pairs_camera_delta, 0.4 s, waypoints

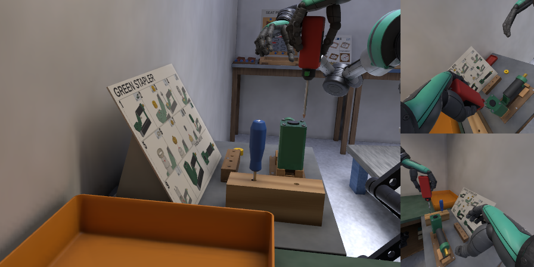R 230 -231 1159, 6 92 -39, -83 -17 -54, 74, tips 15 2 125, 21 91 125, 4 91 125, -12 92 122, -28 93 108. L 235 -187 862, -13 94 32, 90 25 -36, 36, tips 15 -18 124, 21 -69 125, 5 -68 125, -13 -63 121, -28 -65 109. Base. Camera 1186, 2 -96 -27

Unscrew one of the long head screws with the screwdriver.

R: position x=+0 y=+0 z=+0 grip=-1 thumb thumb_x=+0 thumb_y=+0 thumb_z=+0 index index_x=+0 index_y=+0 index_z=+0 middle middle_x=+0 middle_y=+0 middle_z=+0 ring ring_x=+0 ring_y=+0 ring_z=+0 little little_x=+0 little_y=+1 little_z=+0 | L: position x=+0 y=+10 z=+0 grip=-15 thumb thumb_x=+1 thumb_y=-44 thumb_z=-17 index index_x=-1 index_y=+22 index_z=-7 middle middle_x=+0 middle_y=+16 middle_z=-6 ring ring_x=+0 ring_y=+4 ring_z=-2 little little_x=+0 little_y=+0 little_z=+0
